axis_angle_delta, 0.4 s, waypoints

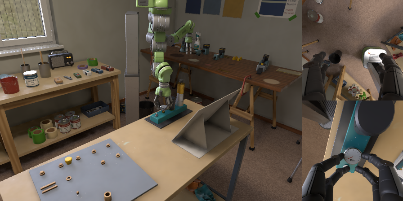R 91 -501 95, 0 0 -100, 90 -44 0, 38, tips 19 -26 146, 18 28 147, -18 13 144, -18 -15 144. L 416 456 233, 0 0 -100, 0 -100 0, 126, tips 18 74 147, 18 -74 147, -18 -74 147, -18 74 147. Base. Camera -43 -1734 751, 4 90 -44, 100 -4 2

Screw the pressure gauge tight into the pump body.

right position: -0.9 1.2 0.0; rotation: 0.00 0.00 -1.00 50.0; gripper: 2.4; thumb: 0.0 0.6 -0.2; index: 0.0 -0.9 -0.2; middle: 0.0 0.3 0.1; ring: 0.0 -0.3 0.0
left position: 0.0 0.0 0.0
base: 0.0 0.0 0.0
